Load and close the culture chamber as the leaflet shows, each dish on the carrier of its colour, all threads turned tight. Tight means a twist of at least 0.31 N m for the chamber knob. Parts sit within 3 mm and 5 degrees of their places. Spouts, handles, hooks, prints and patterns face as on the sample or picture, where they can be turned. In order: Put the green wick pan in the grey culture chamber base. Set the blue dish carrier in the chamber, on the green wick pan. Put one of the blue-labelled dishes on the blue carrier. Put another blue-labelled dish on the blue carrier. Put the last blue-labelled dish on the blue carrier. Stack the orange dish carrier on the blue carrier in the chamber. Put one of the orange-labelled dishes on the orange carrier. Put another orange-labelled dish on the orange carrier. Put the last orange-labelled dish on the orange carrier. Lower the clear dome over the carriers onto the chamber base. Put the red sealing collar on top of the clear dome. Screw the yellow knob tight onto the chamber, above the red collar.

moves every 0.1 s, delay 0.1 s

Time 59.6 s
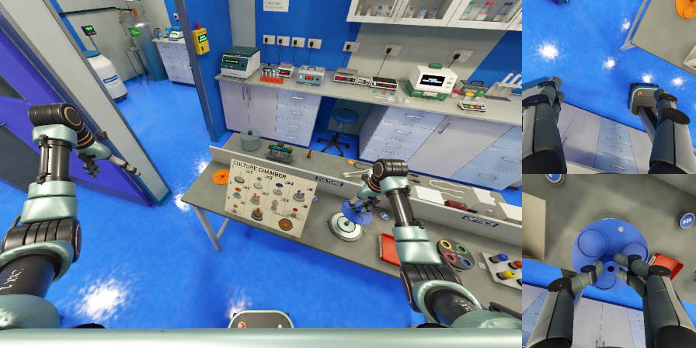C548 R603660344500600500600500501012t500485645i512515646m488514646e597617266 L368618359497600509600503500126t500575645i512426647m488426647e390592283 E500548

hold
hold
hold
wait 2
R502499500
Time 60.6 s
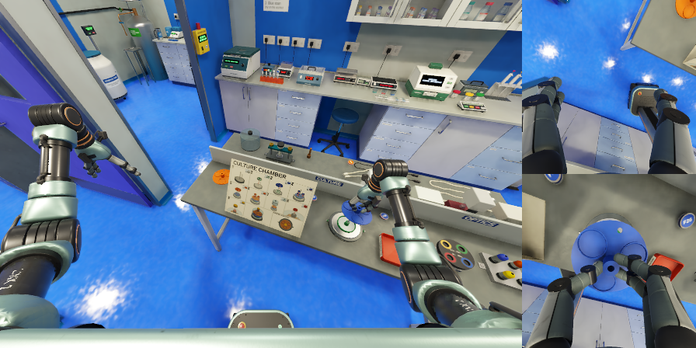C548 R604660345500600500600500501012t500485645i512515646m488514646e597617267 L368618359497600509600503500126t500575645i512426647m488426647e390592283 E500548

R500521499
R501521499
R501518499
R501514499
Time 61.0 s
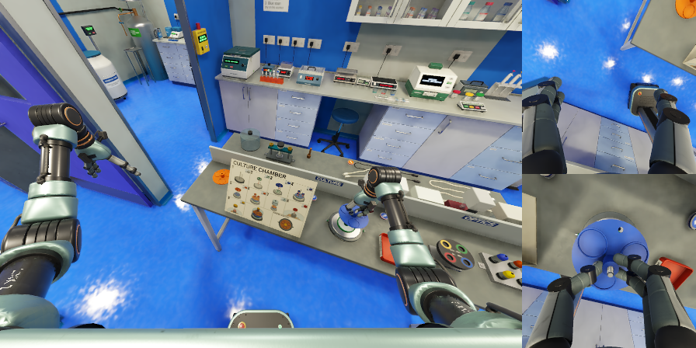C548 R603669344500600500600500501012t500485645i512514645m488514646e595619266 L368618359497600509600503500126t500575645i512426647m488426647e390592283 E500548

R501510500
R501509500
R501510500
R501513499
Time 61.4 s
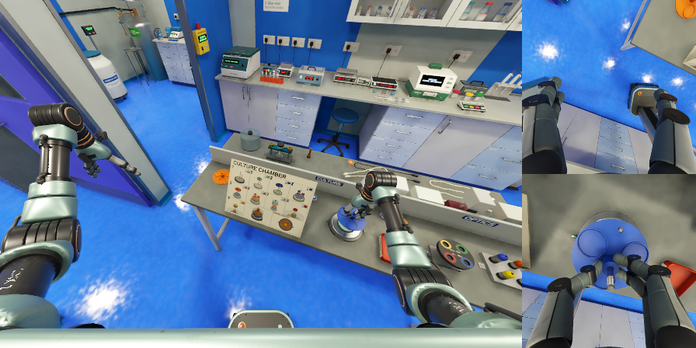C548 R603674344500600500600500501012t500485645i512514645m488514646e593619266 L368618359497600509600503500126t500575645i512426647m488426647e390592283 E500548

R501516500
R501517500
R501514500
R501509500
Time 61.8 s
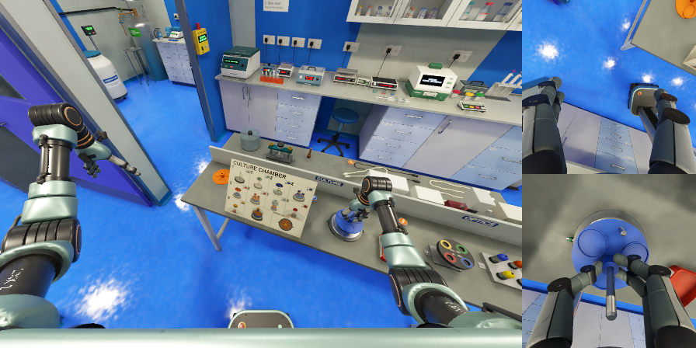C548 R603682344500600500600500501012t500485645i512514645m488514646e591620266 L368618359497600509600503500126t500575645i512426647m488426647e390592283 E500548

R501504500
hold
hold
R501499499t500510496i500496499m500493498
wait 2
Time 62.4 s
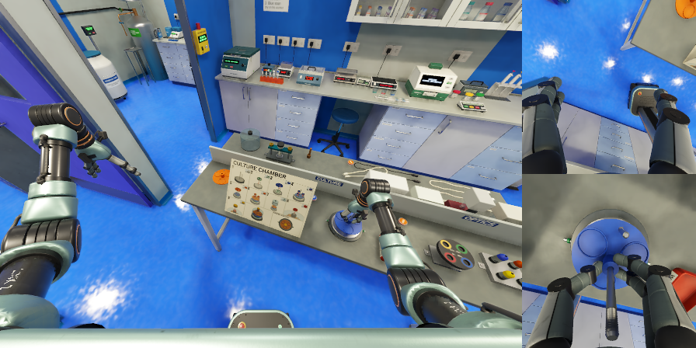C548 R603684344500600500600500502012t500485645i512514645m488514646e591620266 L368618359497600509600503500126t500575645i512426647m488426647e390592283 E500548

hold
Rt500508497m500494498
Rt500503499i500498499m500498499
Rt500499500i500501500m500501500
R501499500t500498500i500502500m500502500
Rt500497500i500503500m500503500
Rt500497500i500505500m500504500
Rt500491500i500509501m500510500
Rm500508500
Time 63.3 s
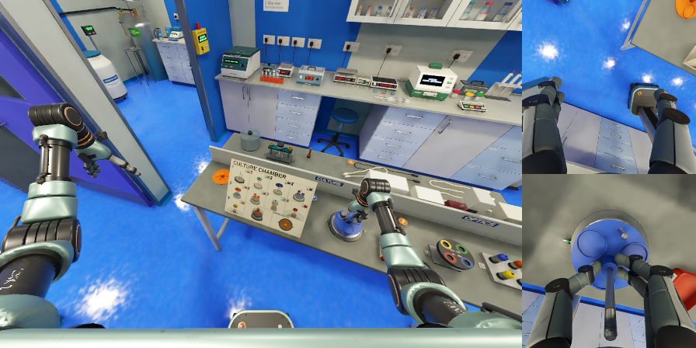C548 R603684345500600500600500501019t500481646i512517645m488517647e591620266 L368618359497600509600503500126t500575645i512426647m488426647e390592283 E500548

Rt500494500
Rt500498500
hold
Ri500501500
hold
